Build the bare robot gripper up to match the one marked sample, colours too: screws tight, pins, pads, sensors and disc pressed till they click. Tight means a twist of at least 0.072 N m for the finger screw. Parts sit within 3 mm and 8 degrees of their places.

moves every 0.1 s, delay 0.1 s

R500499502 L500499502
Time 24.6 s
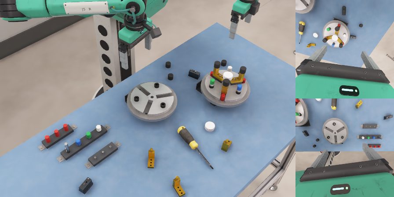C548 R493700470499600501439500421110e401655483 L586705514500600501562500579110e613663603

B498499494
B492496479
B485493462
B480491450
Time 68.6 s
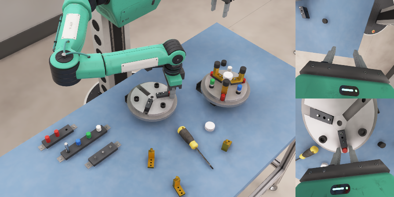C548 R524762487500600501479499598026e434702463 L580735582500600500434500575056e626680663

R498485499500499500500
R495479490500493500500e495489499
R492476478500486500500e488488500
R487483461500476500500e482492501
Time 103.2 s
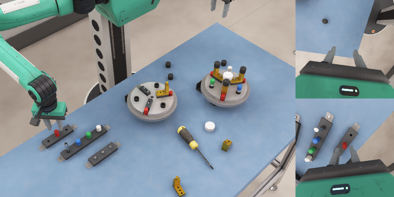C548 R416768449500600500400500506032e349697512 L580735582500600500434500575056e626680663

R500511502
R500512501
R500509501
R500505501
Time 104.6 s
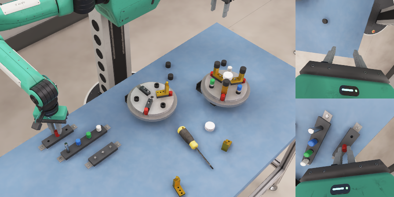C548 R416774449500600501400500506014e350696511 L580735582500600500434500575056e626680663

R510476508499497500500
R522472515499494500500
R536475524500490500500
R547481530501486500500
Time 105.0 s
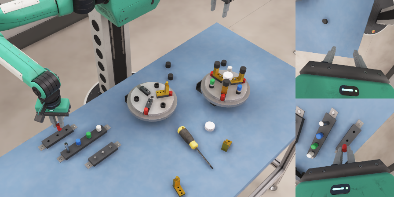C548 R421765452500600500400500502014e350696511 L580734582500600500434500575056e626680663

R552486533501484500500
R552488534500484500500
R552488534500484500500
R552487534500484500500
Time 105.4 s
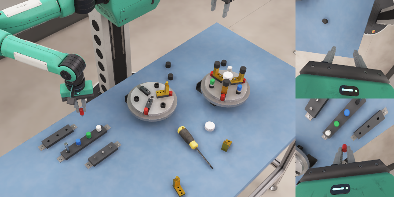C548 R445758467500600500403500477014e359698497 L580735582500600500434500575056e626680663

R552487534501485500500
R552486534501485499500e543505461
R552485534500484499500e550501461
R551485533500484500500e555498462
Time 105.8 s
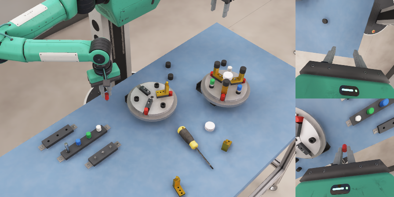C548 R468752481500600500411500454014e378700481 L580735582500600500434500575056e626680663

R548488531500486500500
R543493529501487500500
R534500523501490499500
R524507517500493499500
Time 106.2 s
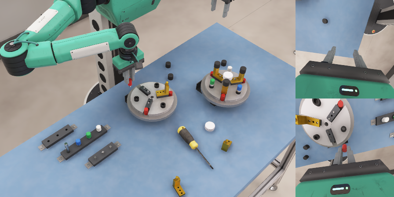C548 R488748494499600500423500437014e401700469 L580735582500600500434500575056e626680663

R513510510500496499500
R504509504
R499505501
hold
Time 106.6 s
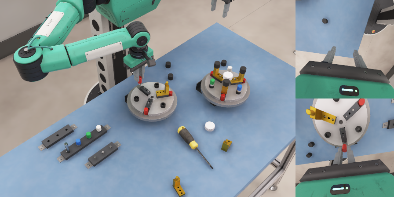C548 R493752497500600501426500433014e405702467 L580735582500600500434500575056e626680663

R499500500
hold
hold
hold
hold
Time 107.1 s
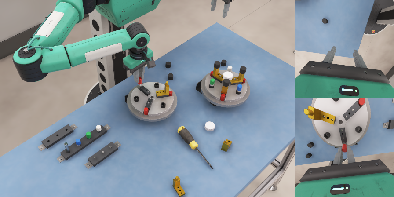C548 R493753497500600501426500433014e405702468 L580735582500600500434500575056e626680663

hold
R499499500
hold
R499499501
hold
R499500501
R500502501
R500504501
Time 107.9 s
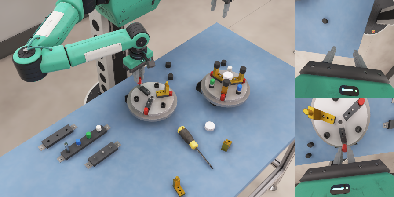C548 R493753497500600501426500433014e405703468 L580735582500600500434500575056e626680663

R500504501
R499504501
R499505501
R499505500
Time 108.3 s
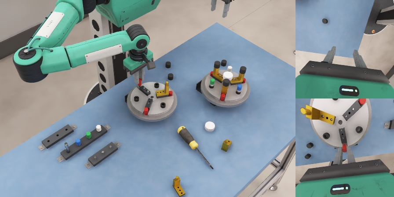C548 R493755497500600501426500433014e405703468 L580735582500600500434500575056e626680663

R500504500
R500504501
R499505501
R499505501
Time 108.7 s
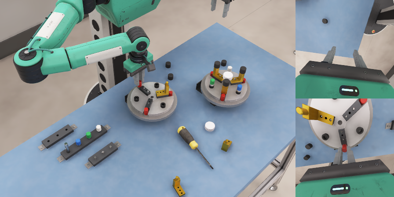C548 R493757497500600501426501433014e405705468 L580735582500600500434500575056e626680663

R499504501
R499504501
R499505501
R500505501
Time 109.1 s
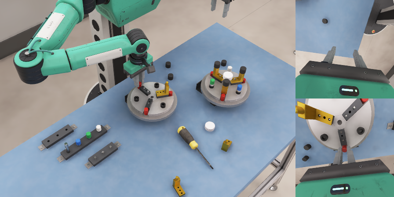C548 R493760497500600500426500433014e404705468 L580735582500600500434500575056e626680663

R500506501
R500506501
R499507501
R499508501
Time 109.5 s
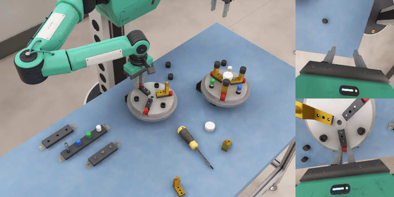C548 R493761497500600500426500433014e405706468 L580735582500600500434500575056e626680663

R499509501
R499507501
hold
hold
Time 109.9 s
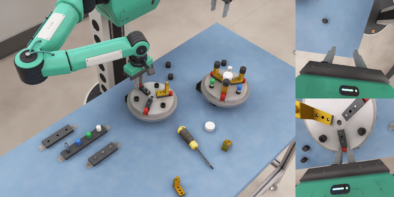C548 R493762497500600500426500433014e404706468 L580735582500600500434500575056e626680663

R499503501
R499500501500500500512
R499499501
hold
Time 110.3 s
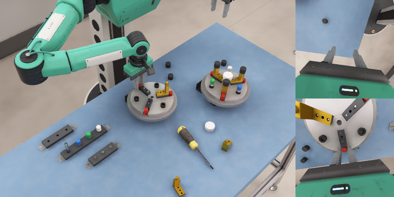C548 R493762497500600500426500433026e404706468 L580735582500600500434500575056e626681663

hold
R499498501
R500492501
R498486499500501500500
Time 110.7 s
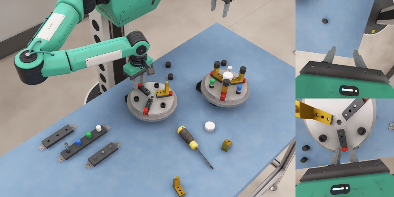C548 R493761497500600500426500433026e404706468 L580735582500600500434500575056e626680663

R491482491500507500500
R481483481500515500500e476489509
R471492469500525500500
R462504460500532500500
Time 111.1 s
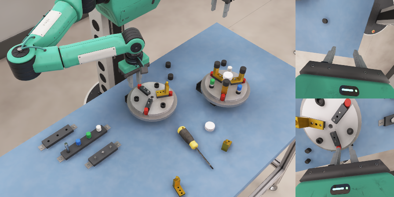C548 R486754489500600500413500451026e394702472 L580734582500600500434500575056e626679663

R459512454500535500500
R462512451500536500500
R467513448500537500500
R472512446499537500500
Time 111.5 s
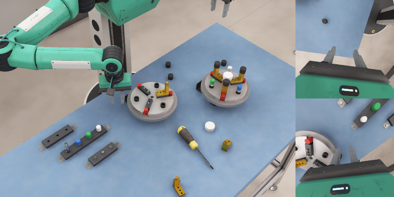C548 R469760467500600501400500504026e377702481 L580734582500600500434500575056e626679663

R479512444499536500500
R486512443499535500500
R491513447500532500500
R494513454500527500500
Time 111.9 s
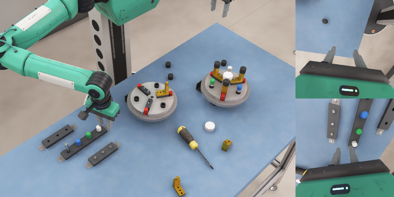C548 R462766443500600501416500554026e377703481 L580735582500600500434500575056e626679663

R496512464499521501500
R497510473499516501500
R498507483499511500500
R499504491499506500500
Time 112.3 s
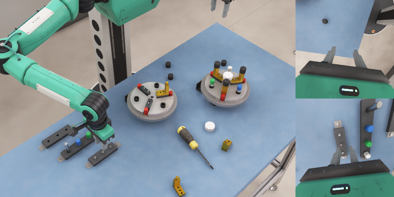C548 R460771430500600501432499574026e381705479 L580735582500600500434500575056e626679663

R500501496499503500500
hold
hold
hold
hold
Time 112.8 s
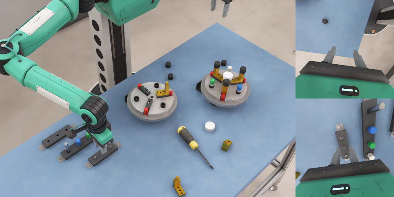C548 R460772428500600500434500575026e382705478 L580735582500600500434500575056e626679663

hold
R501499502
hold
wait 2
R501505501
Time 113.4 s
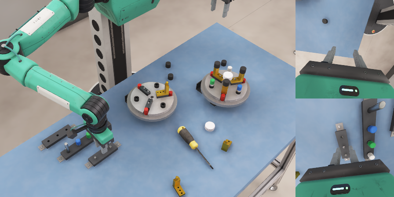C548 R460772429500600500434500575026e382705478 L580735582500600500434500575056e626679663

R502511500
R502512500
R500510500
R499505501
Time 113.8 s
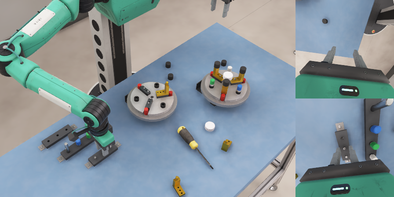C548 R461776428500600500434499575026e383706478 L580735582500600500434500575056e626679663

hold
hold
R500499501500500499474
hold
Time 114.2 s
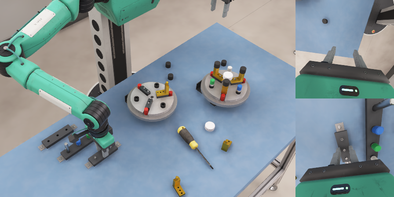C548 R461777428500600500434500575026e383707478 L580735582500600500434500575056e626679663

R500499501500500500500
hold
hold
hold
R500491501
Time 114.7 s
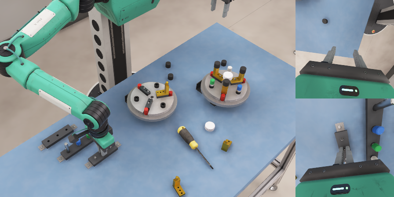C548 R461778428500600500434500575008e383707478 L580735582500600500434500575056e626679663

R501482503
R510472512500503500500
R520466522500507500500
R532467534500511500500
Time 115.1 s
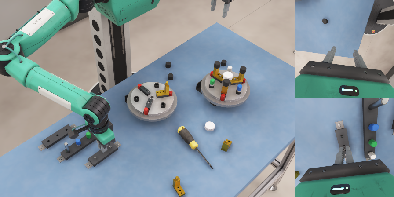C548 R464769431501600500437500578008e383705478 L580734582500600500434500575056e626679663

R540471543500514500500
R543475547500515501500
R544476547501515500500e530498485
R544476548501515500500e535496484
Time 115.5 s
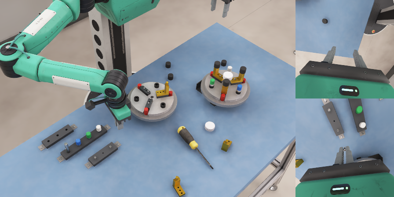C548 R479758447500600500452500588008e389705474 L580735582500600500434500575056e626679663

R543475548500515500500e539496484
R543474546500515500500
R543474546501515499500
R540478544501514499500
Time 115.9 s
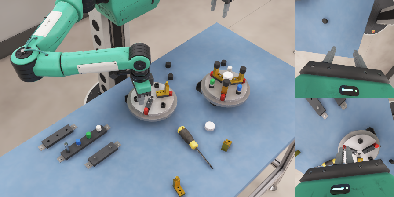C548 R498748467500600500473500596008e405703467 L580735582500600500434500575056e626680663

R536486540500512500500
R525502528500509500500
R513517516500505500500
R504520506
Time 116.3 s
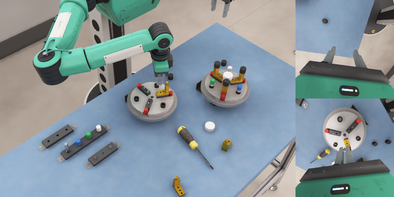C548 R514744484499600500491500600008e425704463 L580735582500600500434500575056e626680663

R500514502
R499506500
R499502500
hold
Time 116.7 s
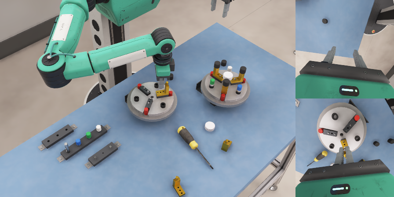C548 R514749485500600500492500600008e425706464 L580735582500600500434500575056e626680663

hold
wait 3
R498499500
hold
hold
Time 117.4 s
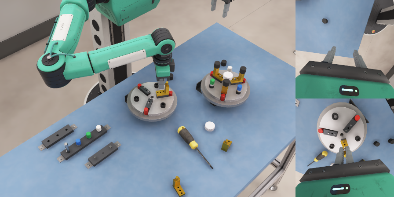C548 R514749485500600500492500600008e424706464 L580735582500600500434500575056e626680663

hold
R499503502
R499507502
R499508502
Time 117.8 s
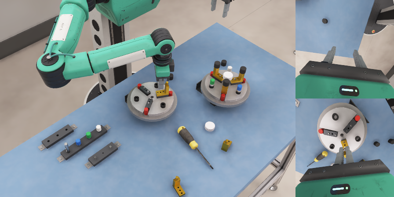C548 R514750485500600500492499600008e424706464 L580735582500600500434500575056e626680663

R499507501
R499505500
R499503500
R499503501
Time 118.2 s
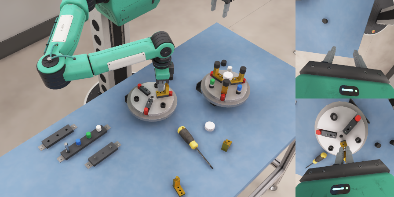C548 R514753485500600500492499600008e424707464 L580735582500600500434500575056e626680663

R499503501e501498500
hold
R500499501500501499500
hold
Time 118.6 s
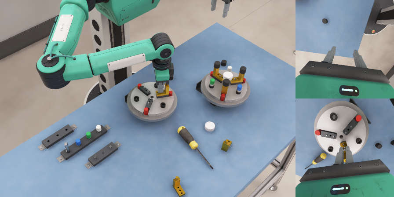C548 R514754485500600500492500600008e424707464 L580735582500600500434500575056e626679663

R499499500500500500500
hold
hold
R499501501
